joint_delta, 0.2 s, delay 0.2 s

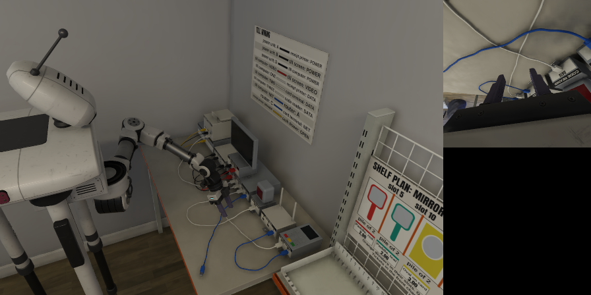R joints -73 101 106 123 -92 -44 2, 689 26 881, 28 -33 -90, 76 65 0, 52. Torso joints 661. Base. Camera 280 -862 1850, 33 77 -55, 92 -39 0

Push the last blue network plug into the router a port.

R509479489545462470650500 B500500500
